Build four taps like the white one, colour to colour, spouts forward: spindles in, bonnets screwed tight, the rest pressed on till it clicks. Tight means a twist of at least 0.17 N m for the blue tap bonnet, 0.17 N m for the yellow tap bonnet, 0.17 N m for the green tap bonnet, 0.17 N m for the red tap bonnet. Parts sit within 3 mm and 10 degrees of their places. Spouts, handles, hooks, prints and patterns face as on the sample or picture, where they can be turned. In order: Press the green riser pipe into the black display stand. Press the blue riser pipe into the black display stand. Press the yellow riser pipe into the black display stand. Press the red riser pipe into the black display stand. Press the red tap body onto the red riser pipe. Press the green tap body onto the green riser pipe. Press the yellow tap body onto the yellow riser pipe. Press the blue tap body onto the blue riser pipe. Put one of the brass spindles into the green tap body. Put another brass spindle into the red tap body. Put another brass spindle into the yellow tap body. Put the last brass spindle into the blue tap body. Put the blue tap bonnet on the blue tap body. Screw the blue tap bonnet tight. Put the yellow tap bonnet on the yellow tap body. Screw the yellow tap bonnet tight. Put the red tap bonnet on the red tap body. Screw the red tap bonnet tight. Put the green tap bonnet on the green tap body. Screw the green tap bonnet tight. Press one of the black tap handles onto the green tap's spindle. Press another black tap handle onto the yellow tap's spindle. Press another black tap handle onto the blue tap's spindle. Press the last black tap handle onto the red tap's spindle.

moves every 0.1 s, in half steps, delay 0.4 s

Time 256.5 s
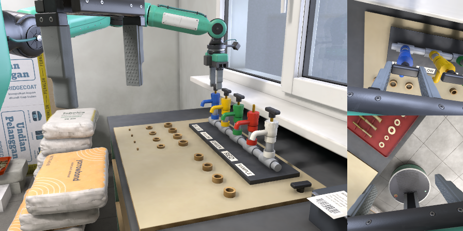C517 R479518331500600500459500409110e415474264 L537556530501600501528501404049e446483533

L494500499500500500510
L494496499
L494496497
hold
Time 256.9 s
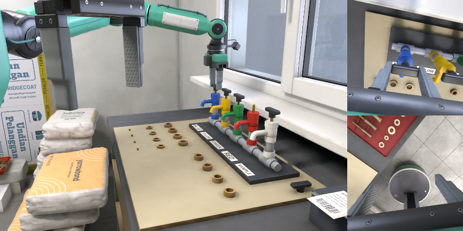C517 R479519330500600500459500409110e415474264 L537556530501600502528501404049e446483532

L494488497
L494474497
L494456497500496500500
L487438493498492500500e494466495
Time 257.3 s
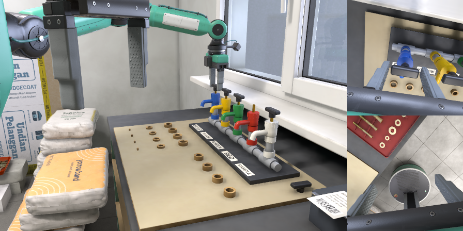C517 R481519331500600499459499409110e415474264 L537557530500600502528502404059e445482532

L477430486498488500500
L471438483498488500500
L473456483498490502500
L483474490
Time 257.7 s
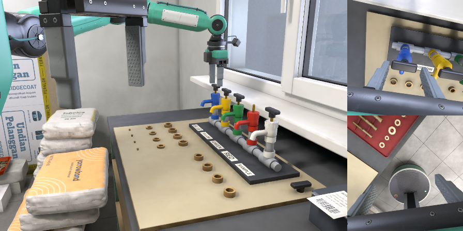C517 R480518331500600499459499409110e415474264 L537551530500600502529501404059e444480532

L490488495500498500500
L492494497
L494496497
hold
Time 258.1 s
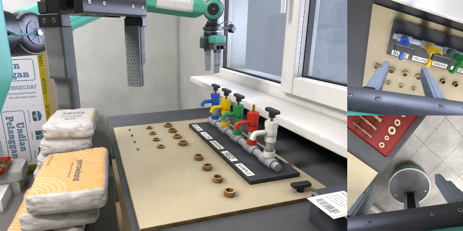C517 R480518331500600499459499409110e415474264 L532539527500600500537500407059e439472532

hold
hold
L496498500
L492500499500498500500
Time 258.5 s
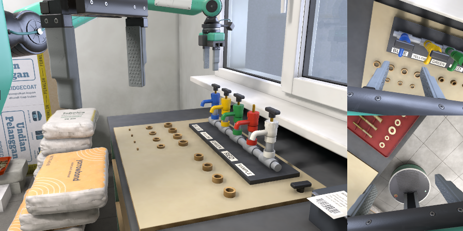C517 R480519331500600499459499409110e415474264 L532538526500600500538500407059e438471532

L490502499498494502500e501520506
L488504501498492502500e499530510
L486510499498490502500e497532512
L484512494498488502500e495538514
L485512491498488504500e499544512
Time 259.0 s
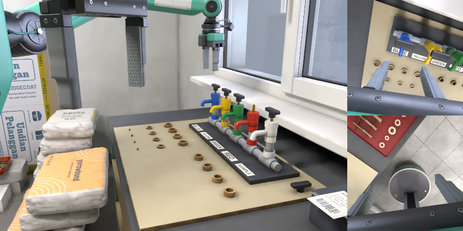C517 R480519331500600499459499409110e415474264 L531538526500600500539500408059e438471532

L487512485498488504500e503552510
L490514477498486504500e503560510
L495512471498486502500e509560507
L499508468498488502500e518558502
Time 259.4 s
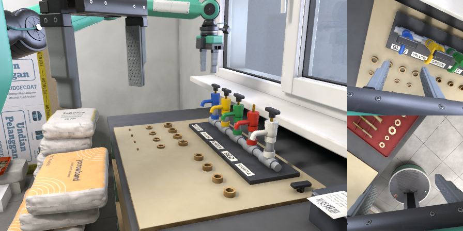C517 R480519331500600499459499409110e415474264 L529540525498600498547499411059e437477535

L502504462500490502500e522560498
L506500456502490500500e529556495
L511494453502490500500
L513488453502490498500
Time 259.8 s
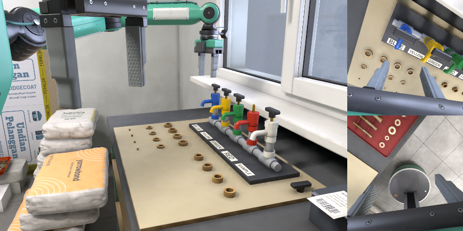C517 R480519331500600499459499409110e415474264 L528543521496600496555498417059e437487537

L514486455502492498500
Re502502502 L514482459502494498500e534534481
L512482463504494496500e530522483
L509478467504494496500e528516485
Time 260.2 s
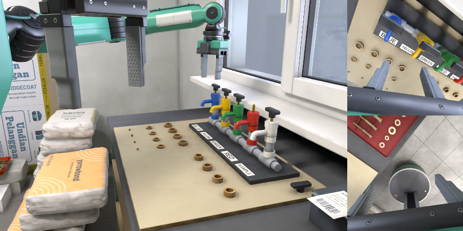C517 R480519331500600499459499409110e415474264 L530543511496600496562499421059e441498536

L507484473502496498500
L504488482502498498500
L501492490
L498494496500500498500
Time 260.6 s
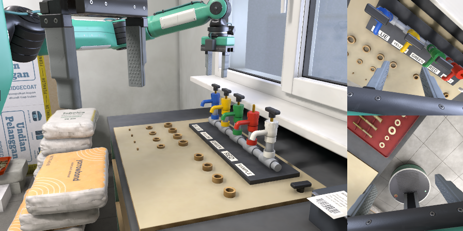C517 R480518331500600499459499409110e415474264 L534540502499600499566500425059e447504533

hold
hold
hold
L506484480500494500503
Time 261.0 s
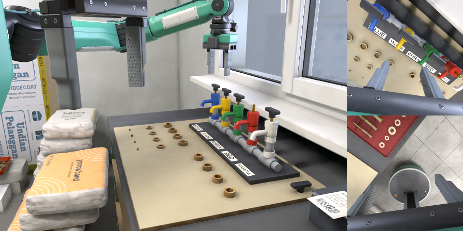C517 R480519331500600499459499409110e415474264 L535538499499600500567500426059e451506531

L516474457500488500500
L531486425500480500500e567530450
L542504398500474500500
L547516386500470500500e577530429
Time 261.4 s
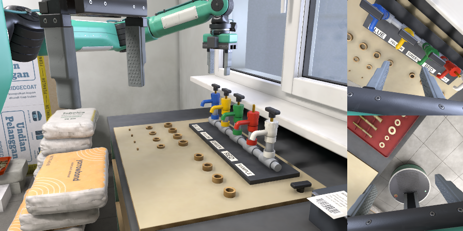C517 R480519331500600499459499409110e415474264 L535537499500600500568500426059e450506532

L547524388502468500500e571522426
L547526390502466498500e565506428
L545526390500466498500
L545526390500464498500
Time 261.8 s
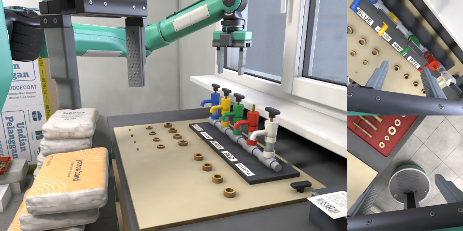C517 R480519331500600499459499409110e415474264 L543536481500600500579500439062e463512522

L547530388500464498500
L549528388500464498500
L547530390500464498500
L542540396500464498500e540508399
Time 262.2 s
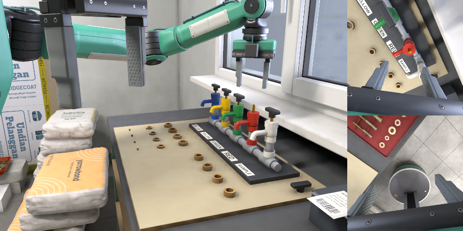C517 R480518331500600499459499409110e415474264 L554542456500600500592500461062e477515506

L540554401500466498500
L536574417500466498500
L529594432500468498500
L519604454500470498500
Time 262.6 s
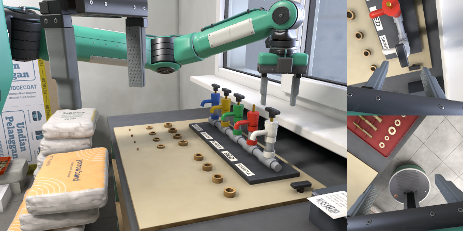C517 R480519331500600499459499409110e415474264 L565550431500600500599501489062e489519484

L511604471498474498500
L505590486498482498500
L500570496500488498500
L496542498
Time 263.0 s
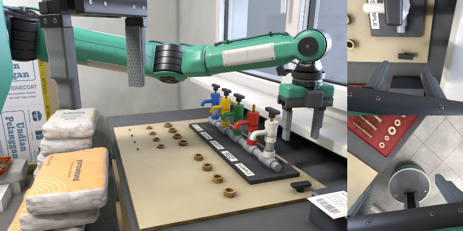C517 R480519331500600499459499409110e415474264 L573567414499600501599500514062e494523464

L496522502
L498506502
L498500500500500500500
hold
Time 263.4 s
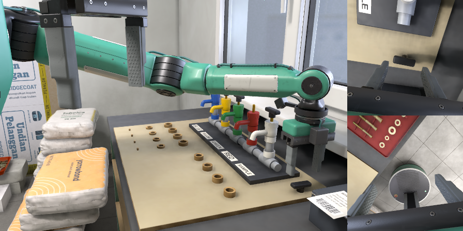C517 R480519331500600499459499409110e415474264 L575586411500600500596500527062e493531457

hold
hold
hold
L496498502
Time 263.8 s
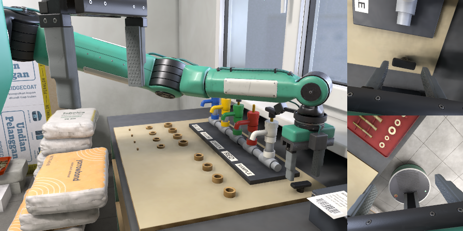C517 R480519331500600499459499409110e415474264 L575588411500600500596500527062e493533457

hold
L498496502
hold
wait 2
L494516497500504500500
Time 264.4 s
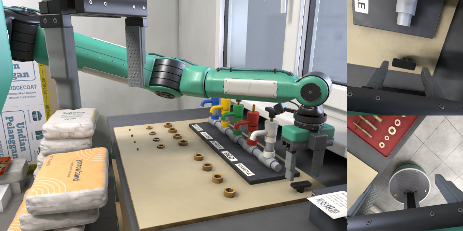C517 R480519331500600499459499409110e415474264 L575588411500600500596500527062e493533457

L492532495500510498500
L492530495
L496518498
L496508500
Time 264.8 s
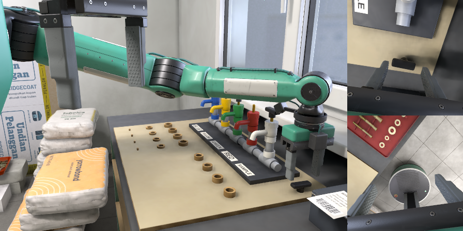C517 R480519331500600499459499409110e415474264 L575588411500600500596500526062e493533457

L496502500500500500460
L496498500500500500460
L496496500500500500460
L496496500500500500490
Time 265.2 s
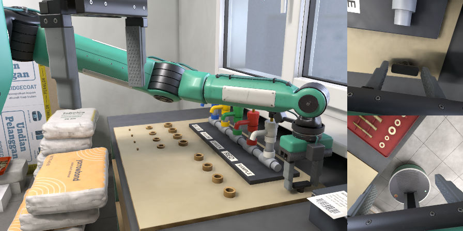C517 R480519331500600499459499409110e415474264 L574595410501600500597499523062e492536456

L498496500500500500490
L498496500500500500490
L496490500500502500500
L496470500500508500500
L496444500500518500500
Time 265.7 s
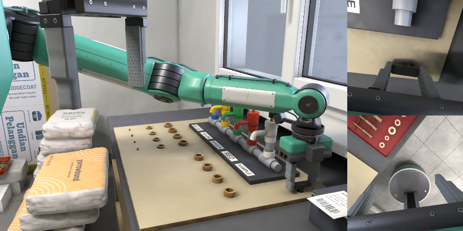C517 R480519331500600499459499409110e415474264 L574595410500600500597500522049e492536456

L496414504500532500500
L493390509500546500500
L490382517500556500500e512448523
L487384527500560500500e509446529
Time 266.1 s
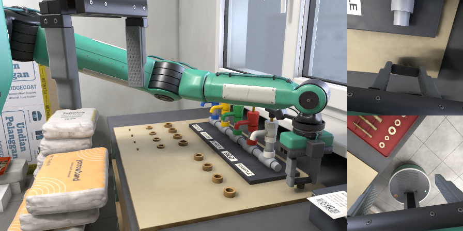C517 R480519331500600499459499409110e415474264 L574591411500600500598500518049e492535457

L482390540500564502500e505452535
L477398554500564502500e498458546
L469418573500564502500
L463440591500564502500
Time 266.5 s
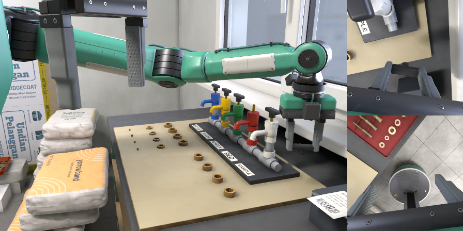C517 R480519331500600499459499409110e415474264 L573568413501600500598499481049e494526462

L460466605500564500500
L459488609500562500500
L460498605500556502500
L463502597500548502500
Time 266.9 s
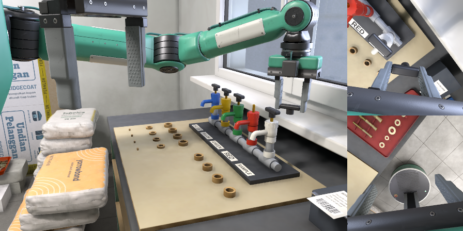C517 R480519331500600499459499409110e415474264 L568548428501600500577500436049e493518475

L468506577500534500500
L474510558500522500500
L485510533502512500500
L493506513
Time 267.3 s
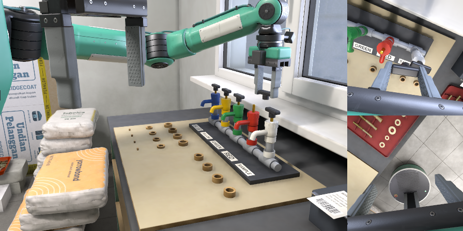C517 R480518331500600499459499409110e415474264 L560545451501600500542499409049e484516496

L496504504
hold
hold
hold
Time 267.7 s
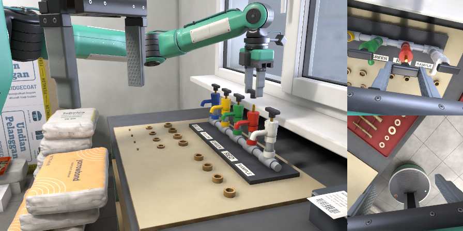C517 R480518331500600499459499409110e415474264 L556548462501600500528500404049e477516507

L500500496e509496491
L505502492498500502500e509496489
L505504494
L500508498
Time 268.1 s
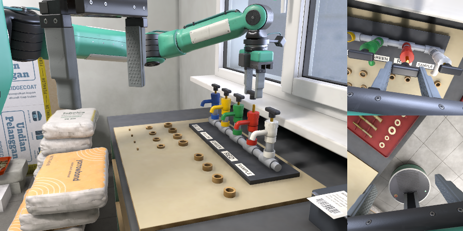C517 R480519331500600499459499409110e415474264 L555548463501600500528500404049e476516507

L496514500
L496518500
L496522498
L498526498
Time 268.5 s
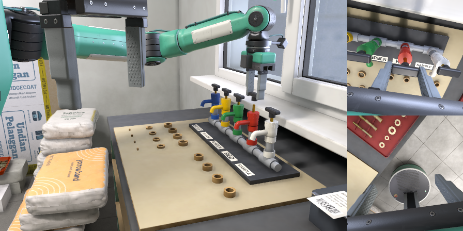C517 R480519331500600499459499409110e415474264 L557550462499600499528499404049e477516506

L498540500
L498550500
L498554500502500500500
L500554500
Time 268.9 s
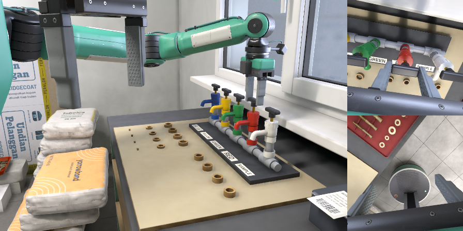C517 R480518331500600499459499409110e415474264 L556555462500600499528499404049e476517507

hold
hold
L498526500500500502500
L498502500498500500510
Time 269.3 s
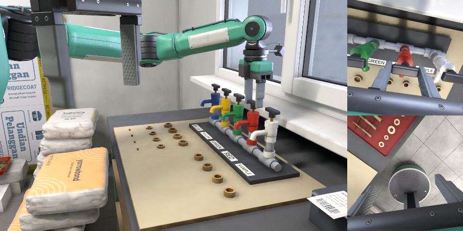C517 R479518331500600500459500409110e415474264 L556556462503600500528499404049e476518507

L498498500498500500500
L496494500
hold
L490486497
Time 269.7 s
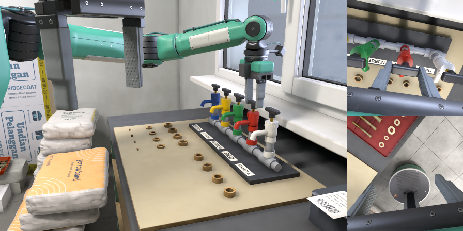C517 R480519331500600500459500409110e415474264 L556555462502600500528500404049e476518507

L492470497
L490450497
L463440488
L436444480
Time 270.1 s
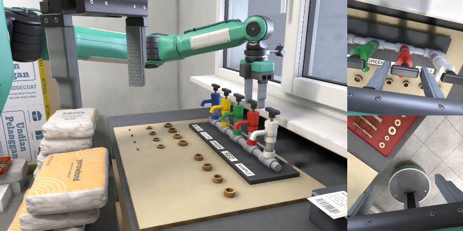C517 R480518331500600499459499409110e415474264 L556555461502600499528499404059e476518508

L430458479
L439474484
L459488488
L479494492
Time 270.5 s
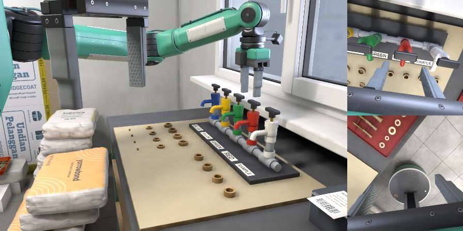C517 R480519331500600499459499409110e415474264 L551545460502600499528499404059e475516509

L490496495
hold
hold
hold
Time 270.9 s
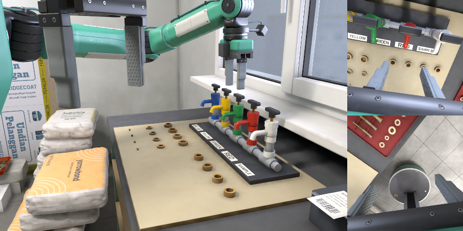C517 R480518331500600499459499409110e415474264 L540541457502600499528499404059e471514514

hold
hold
L496498498
hold
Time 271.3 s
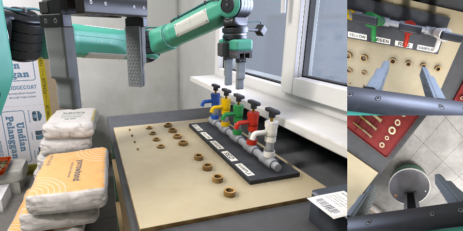C517 R480519331500600499459499409110e415474264 L540540457502600499528499404059e470514514

hold
hold
hold
hold
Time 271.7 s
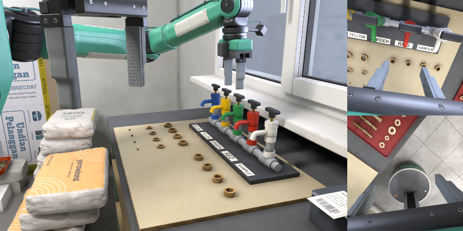C517 R480519331500600499459499409110e415474264 L540540457502600499528499404059e470514514

done
